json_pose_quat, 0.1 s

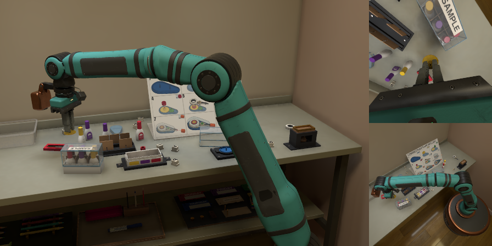R 772 409 128, 0 0 -100, -55 84 0, 11. Camera -516 823 661, 76 -54 -37, -58 -81 -1
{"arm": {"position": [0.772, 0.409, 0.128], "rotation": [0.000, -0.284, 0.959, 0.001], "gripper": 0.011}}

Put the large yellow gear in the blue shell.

{"arm": {"position": [0.739, 0.357, 0.132], "rotation": [-0.001, -0.284, 0.959, -0.001], "gripper": 0.000}}
